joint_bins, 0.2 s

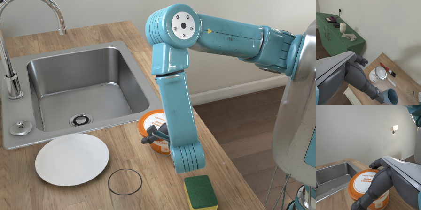R joints -47 138 9 116 -66 101 65, 226 -487 95, -28 -77 -57, -96 18 24, 96, tips 15 -19 119, 21 109 123, 4 111 124. L joints 70 24 -24 109 66 -93 95, 517 61 304, -6 -88 -48, -93 -13 35, 96, tips 15 12 123, 21 -106 124, 4 -106 125. Torso joints 311. Camera 929 -170 755, -72 -33 -61, -42 91 1

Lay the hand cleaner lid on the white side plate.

128 128 128 128 128 128 128 255 128 134 130 128 122 129 128 127 127 128 128 128 128 128 128 128 255 128 128 128 128 128 128 128 128 128 128
